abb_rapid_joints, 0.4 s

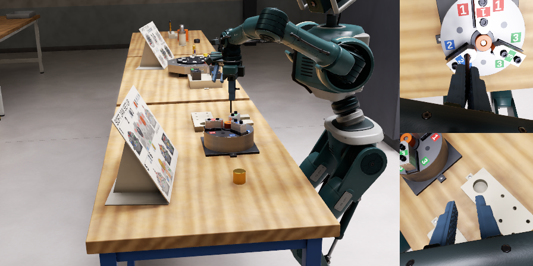R joints 103 91 -100 119 -66 60 -37, 402 -302 199, 31 55 -77, 86 -50 -1, 26. L joints 121 15 -111 103 117 -73 58, 392 15 206, 0 0 -100, -34 -94 0, 6. Torso joints 371. Base. Camera 671 1836 692, -8 -94 -32, -100 9 -2
T_ROB_R: MoveAbsJ [103.4,91.3,-100.5,119.2,-65.8,60.2,-37.2], vmax, fine, tool0;
T_ROB_R: g_MoveTo 26.0;
T_ROB_L: MoveAbsJ [120.6,15.5,-111.4,103.5,116.9,-72.9,58.4], vmax, fine, tool0;
T_ROB_L: g_MoveTo 5.6;
Set_torso [371.2];
Set_base [0.0,0.0,0.0];

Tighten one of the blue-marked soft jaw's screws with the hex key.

T_ROB_R: MoveAbsJ [103.4,91.4,-100.5,119.3,-65.9,60.1,-37.3], vmax, fine, tool0;
T_ROB_L: MoveAbsJ [128.6,15.5,-118.6,109.4,122.6,-65.7,107.0], vmax, fine, tool0;
T_ROB_L: g_MoveTo 0.0;
Set_base [-0.1,0.1,0.0];
